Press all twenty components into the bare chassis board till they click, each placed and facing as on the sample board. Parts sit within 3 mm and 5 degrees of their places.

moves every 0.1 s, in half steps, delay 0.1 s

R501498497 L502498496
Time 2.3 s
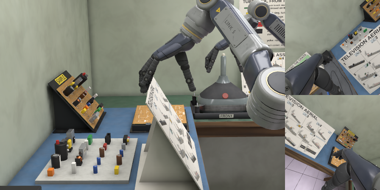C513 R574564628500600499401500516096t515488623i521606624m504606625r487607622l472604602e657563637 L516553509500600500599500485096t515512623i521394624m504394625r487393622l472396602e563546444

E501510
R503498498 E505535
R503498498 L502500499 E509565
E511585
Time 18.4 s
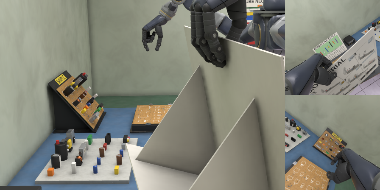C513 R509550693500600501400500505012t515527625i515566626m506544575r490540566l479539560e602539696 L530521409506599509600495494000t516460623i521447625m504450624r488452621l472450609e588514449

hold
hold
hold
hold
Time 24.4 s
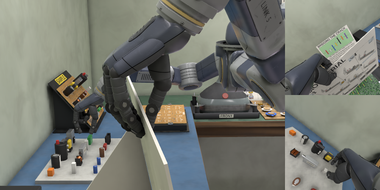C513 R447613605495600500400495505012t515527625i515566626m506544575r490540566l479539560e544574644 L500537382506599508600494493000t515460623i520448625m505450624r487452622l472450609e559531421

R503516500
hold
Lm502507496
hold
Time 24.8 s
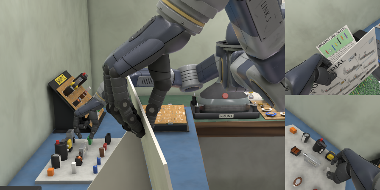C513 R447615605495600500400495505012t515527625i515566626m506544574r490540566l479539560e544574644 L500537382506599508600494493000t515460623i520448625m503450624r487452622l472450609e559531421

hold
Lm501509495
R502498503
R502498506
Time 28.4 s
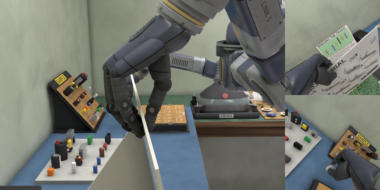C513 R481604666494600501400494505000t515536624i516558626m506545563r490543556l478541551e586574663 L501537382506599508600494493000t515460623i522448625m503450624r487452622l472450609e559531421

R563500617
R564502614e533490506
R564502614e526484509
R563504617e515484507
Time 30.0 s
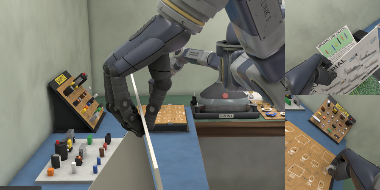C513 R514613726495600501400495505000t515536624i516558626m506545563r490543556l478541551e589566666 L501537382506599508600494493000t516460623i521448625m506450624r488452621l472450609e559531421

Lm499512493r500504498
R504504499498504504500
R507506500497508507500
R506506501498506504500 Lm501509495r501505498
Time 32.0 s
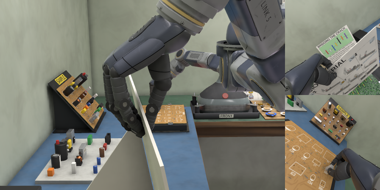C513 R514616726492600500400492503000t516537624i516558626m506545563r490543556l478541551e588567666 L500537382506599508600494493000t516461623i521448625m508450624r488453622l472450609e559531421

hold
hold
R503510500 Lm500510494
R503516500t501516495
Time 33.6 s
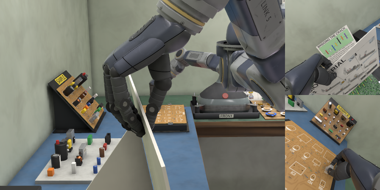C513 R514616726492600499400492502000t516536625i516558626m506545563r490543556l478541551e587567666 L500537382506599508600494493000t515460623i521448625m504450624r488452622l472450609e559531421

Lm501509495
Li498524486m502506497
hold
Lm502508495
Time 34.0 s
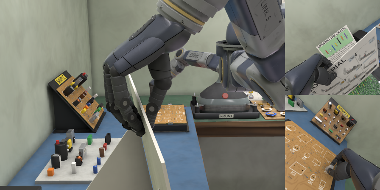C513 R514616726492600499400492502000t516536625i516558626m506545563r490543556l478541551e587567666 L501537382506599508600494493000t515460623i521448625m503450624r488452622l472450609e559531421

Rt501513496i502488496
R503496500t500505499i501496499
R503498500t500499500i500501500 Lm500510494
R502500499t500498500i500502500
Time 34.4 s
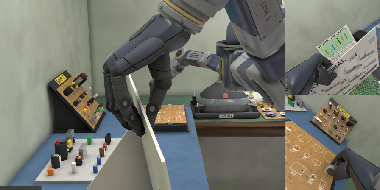C513 R514615726492600499400492502002t516535625i516559626m506545563r490543556l478541551e587567666 L501537382506599508600494493000t515460623i521448625m503450624r488452622l472450609e559531421

Rt500497500i499503500 Lm501508495
R503502500t500496500i499504500 Lm503506497
Rt500495499m500498503r500500503l500500503
Rt500497499m500499503r500499504l500499503
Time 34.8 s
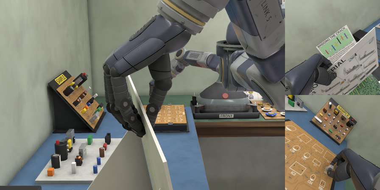C513 R514616726492600499400492502008t516531625i515563626m506545563r490543557l478541552e587567666 L501537382506599508600494493000t515460623i521448625m504450624r488452622l472450609e559531421

Rm500499507r500498507l501498506 Lm501509494
Rm500500504r500499504l500499503
Rr500501503l500500503
R502500499t499500500m500500502r500500502l500500502
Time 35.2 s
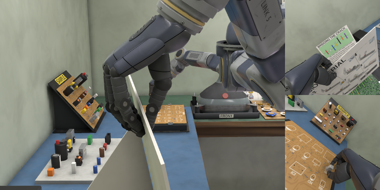C513 R514616726492600499400492502009t516529624i515564626m507544569r490541563l478540557e587567666 L501537382506599508600494493000t515460623i521448625m504450623r488452622l472450609e559531421

Rr500500502
Rm500500502
Rm500500502r500499501l501500501
Rm500500502
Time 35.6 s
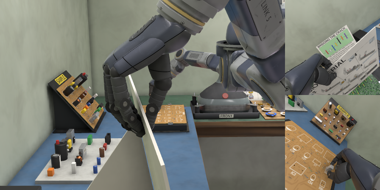C513 R514616726492600499400492502009t515529624i515564626m507543571r490541565l478540559e587567666 L501537382506599508600494493000t515460623i521448625m504450623r488452622l472450609e559531421

R502500499m500500502r500499501
R502492499m499500502
R502478499
R497460490
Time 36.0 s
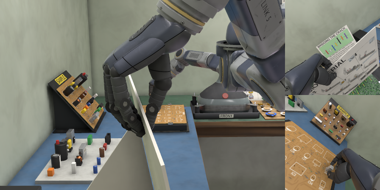C513 R514614725492600499400492502009t515529624i515564626m506543574r490540566l479540559e588567666 L501537382506599508600494493000t515460623i521448625m504450623r488452622l472450609e559531421

R490448468e530496501
R479448439t500498500i500502499e539504499
R467456413e537516493
R460466396e530520491
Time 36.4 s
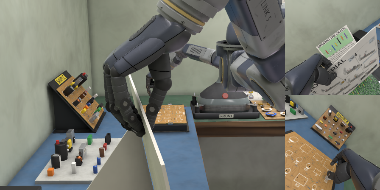C513 R509603713492600499400492502011t515528624i515565625m506543574r490540566l479540559e595568666 L501537382506599508600495493000t515460623i521448625m504450623r488452622l472450609e559531421

R457474388500502500500i500502500e520518491
R455482385e509518491
R455488385e498514494
R454492383497500500500e488512496
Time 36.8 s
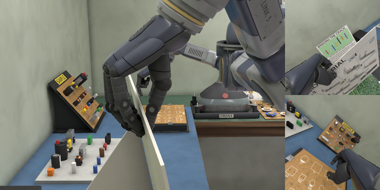C513 R499599688492600500400492503012t515527624i515566625m506543574r490540566l479540559e598572664 L501537382506599508600494493000t515460623i521448625m504450623r488452622l472450609e559531421

R455494382e479508498
R457498384e472506498
R455500385500500500500e462504498
R455502385500502500500e452504498
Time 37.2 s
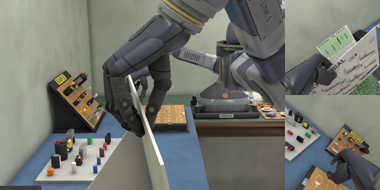C513 R488598662493600500400493503012t515527624i515566625m506543574r490540566l479540559e592573664 L500537382506599508600494493000t515460623i521448625m504450623r488452622l472450609e559531421

R455502385e443502496
R455504385e434500493
R456504386e427500488
R456506386e420500481
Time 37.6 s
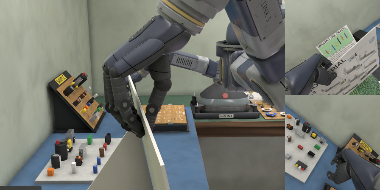C513 R478599636493600500400493504012t515527624i515566625m506543574r490540566l479540559e577573662 L500537382506599508600494493000t515460623i521448625m504450623r488452622l472450609e559531421

R456508386500502500500e413496474
R456510386e410496466
R456510386e409496459
R455512385500500500500e410496449 Lm500509496r501505497
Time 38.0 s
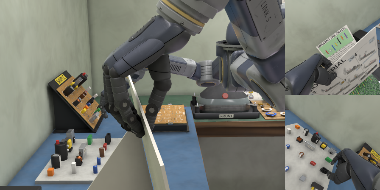C513 R467601610494600500400494505012t515527624i515566625m506543574r490540566l479540559e558573655 L500537382506599508600494493000t515460623i521448625m504450623r488452622l472450609e559531421

R456514386e411492440
R458514385e416492434
R458516385e422494425 Lm502506497
R458518390498502501500e428492419
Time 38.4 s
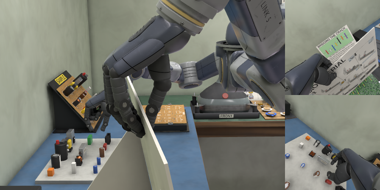C513 R457605585495600500400495505012t515527624i515566625m506543574r490540566l479540559e539571641 L500537382506599508600494493000t515460623i521448625m503450624r487453621l472450609e559531421

R460518396e437488418
R463520406 Lm501508495
R468520417
R474520433500500500500
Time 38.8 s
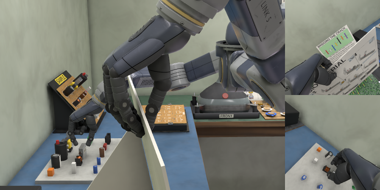C513 R448610563495600500400495506012t515527624i515566625m506543574r490540566l479540559e528569623 L500537382506599508600494493000t515460623i521448625m505450624r487452621l472450609e559531421

R480520448 Lm500510495
R486520463
R494518477
R499512491 Lm501508495
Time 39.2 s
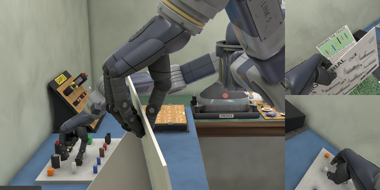C513 R444614554495600500400495506012t515527624i515566625m506543574r490540566l479540559e525570614 L500537382506599508600494493000t515460623i521448625m504450624r487453621l472450609e559531421

R502506499
hold
Lm500510494
hold
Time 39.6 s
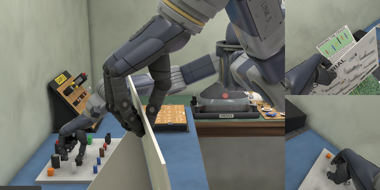C513 R444615554495600500400495506012t515527624i515566625m506543574r490540566l479540559e525570613 L501537382506599508600494493000t515460623i521448625m507450624r487453621l472450609e559531421

Lm499512493
Lm497515490
R502496503 Lm499512493
Li498524486m501505497
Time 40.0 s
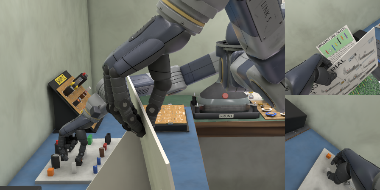C513 R444615554495600500400495506012t515527624i515566625m506543574r490540566l479540559e525570613 L500537382506599508600494493000t515461623i520448625m503451623r488453621l472450609e559531421

hold
Lm502504498r501504498
Lm502506497
R504500502
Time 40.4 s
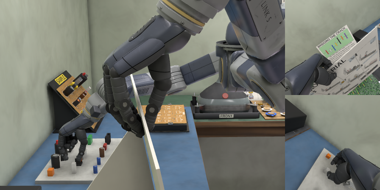C513 R444615554495600500400495506012t515527624i515566625m506543574r490540566l479540559e525570613 L500537382506599508600494493000t515461623i521448625m504449624r487452621l472450609e559531421

R504508502 Lm501509495
R506518501501500502500
R506522501e502504499
R504522499t501504500i500497500 Lm500510494
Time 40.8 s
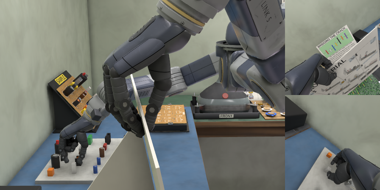C513 R445619554494600501400494505012t515527624i515566625m506543574r490540566l479540559e525571613 L500537382506599508600494493000t515461623i521448625m505450624r487452621l472450609e559531421

R502514503
R503508500t500504500i500496500 Lm499512493
Rt500504500i500496500 Lm498514491
R503500500i500496500 Lm498513492
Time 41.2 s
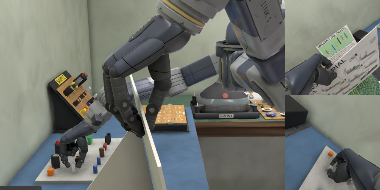C513 R445621554494600501400494506005t515532624i516562625m506543574r490540566l479540559e525572613 L500537382506599508600494493000t515461623i521448625m504450624r487452621l472450609e559531421

Rt500503500i500496500 Lm500508495
Rt500503500i500496500 Lm501507496
Rt500504500i501496500
Rt500503499i500497499
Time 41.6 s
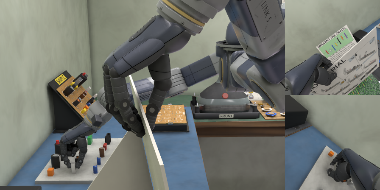C513 R445621554494600501400494506001t515534625i516559626m506543574r490540566l479540559e525572613 L500537382506599508600494493000t515461623i521448625m505450624r487452621l472450609e559531421

Rt501508497i501492497m500500498r500500498l500500499 Lm500509495
Rt501514495i502486495m501500497r500500497l500500497
R504496502t501515495i502486495
R505484504t501515495m500500497r500500497l501501498 Lm501507496
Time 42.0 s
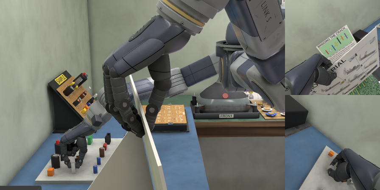C513 R445621554494600501400494505000t515535624i516557625m507543571r490540563l478540557e526572613 L500537382506599508600494493000t515461623i521448625m503450624r487452621l472450609e559531421

R506466508t502515495i503486495m500500497r500500497l501501498
R514452527m500500497l501501498
R524446551m500500497r500500497l500500498
R537450579e526494575 Lm500509495
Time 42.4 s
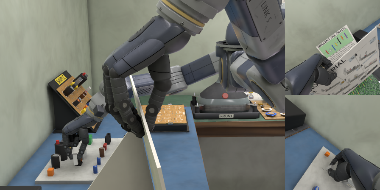C513 R447612559494600501400494506000t515536624i518557625m507544568r490540560l479541554e527570620 L500537382506599508600494493000t515461623i521448625m504450624r487452621l472450609e559531421

R547458601m500500497r500501497l500500498e541498589
R553468612e556504593 Lm501507496
R557476614m500500497l500501498e565506589 Lm502503498
R558482616
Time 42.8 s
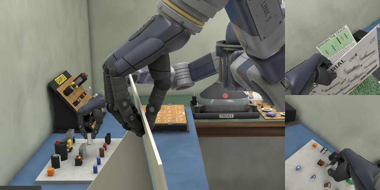C513 R458605582494600500400494506000t515536624i518557625m507544565r490541557l478541552e539571640 L501537382506599508600494493000t515461623i521448625m503450624r487452621l472450609e559531421

R556484617t503515495i501486494m500501498r500501499 Lm501507497
R556488617e589510567
R557490619e592504560
R557492619r500502499e595506551
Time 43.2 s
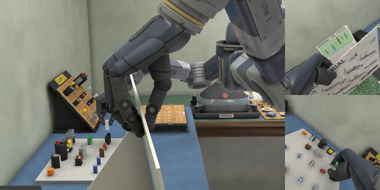C513 R470602608494600500400494506000t516536624i517557625m507545563r490542556l478541551e559574655 L500537382506599508600494493000t515461623i521448625m503450624r487452621l472450609e559531421

R556494617e597506539
R553496617e595504530
R555498618e591502521
R556500617e588502514
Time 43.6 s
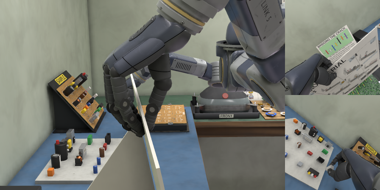C513 R482601634494600500400494506000t516536624i517557625m507545563r490543556l478542551e580575662 L501537382506599508600494493000t515461623i521448625m503450624r487452621l472450609e559531421

R556500617e581500507
R556502617499500498500e573500502
R556502617e563498499
R555504618e555496498
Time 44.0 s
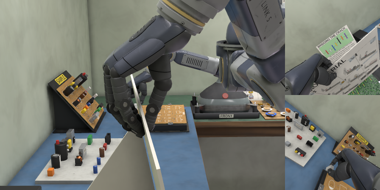C513 R494601659494600500400494506000t516536624i517557625m507545563r490543556l478542551e597575662 L501537382506599508600494493000t515461623i521448625m503450624r487452621l472450609e559531421

R555506618e545496498
R556506617e535496497
R556508617e526492499
R556510617e516490501
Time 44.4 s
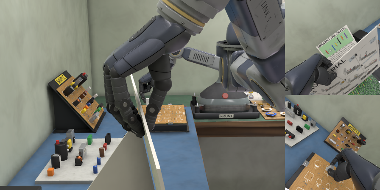C513 R506603685494600500400494506000t516536624i517557625m507545563r490543556l478542551e605574662 L501537382506599508600494493000t515461623i521448625m503450624r487452621l472450609e559531421

R555512615e505490504
R553514612e496486508
R551516606e488482511
R546516592e484482512
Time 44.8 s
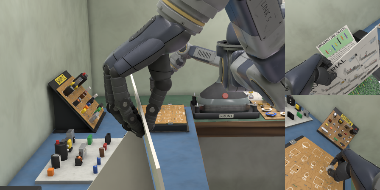C513 R518606710495600500400495506000t516536624i517557625m507545563r490543556l478542551e605571663 L500537382506599508600494493000t515461623i521448625m503450624r487452621l472450609e559531421

R538518578e478482511
R531520564
R525520549
R515522528 Lm502507496r501505498
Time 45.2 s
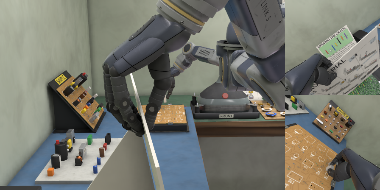C513 R524611724495600500400495506000t516536624i517557625m507545563r490543556l478542551e600568665 L500537382506599508600494493000t515461623i521448625m503450624r487452621l472450609e559531421

R508520514
R505512504
R503504500 Lm501509495r501504498
hold
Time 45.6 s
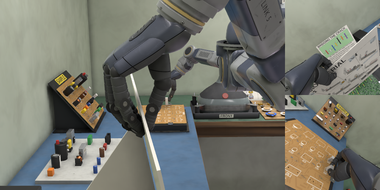C513 R525613726495600500400495506000t516536624i517557625m507545563r490543556l478542551e598568665 L501537382506599508600494493000t515461623i521448625m503450624r487452622l472450609e559531421

hold
Lm502507496
hold
hold
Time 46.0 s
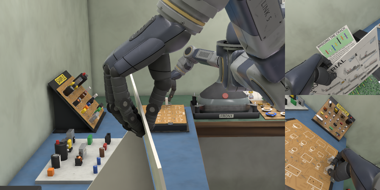C513 R525614726495600500400495506000t516536624i517557625m507545563r490543556l478542551e598568665 L501537382506599508600494493000t515461623i521448625m503450624r487452622l472450609e559531421

Lm502508495
hold
hold
R503502500503504500500 Lt501467483m501510494
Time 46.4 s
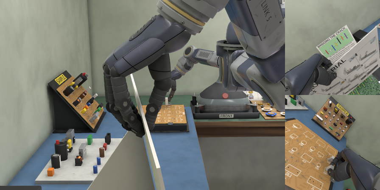C513 R525614726495600500400495506000t516536624i517557625m507545563r490543556l478542551e598568665 L501537382506599508600494493000t515461623i521448625m504450624r487452622l472450609e559531421

R501504502504508502500
R503506500
R503504500 Lm499512493
R501504502
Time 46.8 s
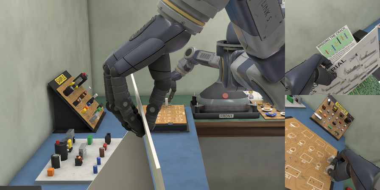C513 R525615726494600502401494509000t516536624i517557625m507545563r490543556l478542551e600570664 L501537382506599508600494493000t515461624i521448625m506450624r487452622l472450609e559531421

R500506500
R502506499t503516494i501487495 Lt501466482m500510493
R503506500
R503506500 Lm501509494
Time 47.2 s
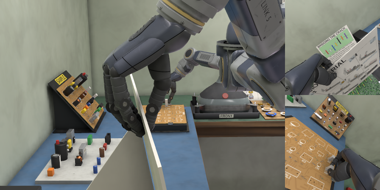C513 R525616726494600502401494509000t516536624i516557625m507545563r490543556l478542551e600570664 L501537382506599508600494493000t515461624i521448625m503450623r487452622l472450609e559531421

Lm501507496
Lm501509495
Lm499511493
Lm500510494
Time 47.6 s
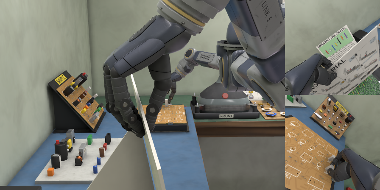C513 R525616726494600502401494509000t516536624i516557625m507545563r490543556l478542551e600571664 L501537382506599508600494493000t515461624i521448625m507450624r487452622l472450609e559531421

R503506500500496500500 Lm499512492
R503506500500490500500 Lm499511493
R501512502 Lm502506497
R501516502 Lm501507496
